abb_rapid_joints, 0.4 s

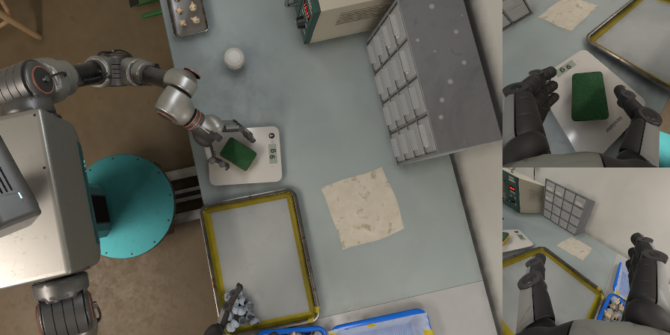R joints -19 36 39 129 -90 46 -149, 472 -377 999, 90 44 -7, 42 -80 44, 126, tips 0 -75 145, 23 74 147, 0 74 147, -23 74 147. L joints 17 20 -21 126 -142 76 -105, 514 43 834, 58 -58 -58, -77 -63 -14, 89, tips 0 54 145, 23 -52 147, 0 -53 147, -23 -52 146. Torso joints 579. Camera 518 -127 2104, 2 9 -100, 98 -22 0
T_ROB_R: MoveAbsJ [-18.6,35.6,38.8,128.8,-89.9,46.4,-148.7], vmax, fine, tool0;
T_ROB_R: g_MoveTo 126.1;
T_ROB_R: Set_thumb [0.0,-75.3,145.1];
T_ROB_R: Set_index [23.0,73.6,146.7];
T_ROB_R: Set_middle [0.0,73.6,146.7];
T_ROB_R: Set_ring [-23.0,73.6,146.7];
T_ROB_L: MoveAbsJ [17.3,20.5,-21.2,125.8,-141.6,75.9,-104.8], vmax, fine, tool0;
T_ROB_L: g_MoveTo 88.8;
T_ROB_L: Set_thumb [0.0,54.0,144.7];
T_ROB_L: Set_index [23.0,-52.3,146.8];
T_ROB_L: Set_middle [0.0,-52.5,146.8];
T_ROB_L: Set_ring [-23.0,-52.5,146.3];
Set_torso [579.1];

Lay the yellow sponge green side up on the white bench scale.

T_ROB_R: MoveAbsJ [-18.7,35.4,38.7,128.8,-89.9,46.3,-149.0], vmax, fine, tool0;
T_ROB_L: MoveAbsJ [25.7,18.5,-17.5,131.1,-137.7,87.5,-99.5], vmax, fine, tool0;
T_ROB_L: g_MoveTo 120.2;
T_ROB_L: Set_thumb [0.0,72.7,144.8];
T_ROB_L: Set_index [23.0,-67.9,146.9];
T_ROB_L: Set_middle [0.0,-67.8,146.9];
T_ROB_L: Set_ring [-23.0,-70.8,146.4];
Set_torso [580.6];
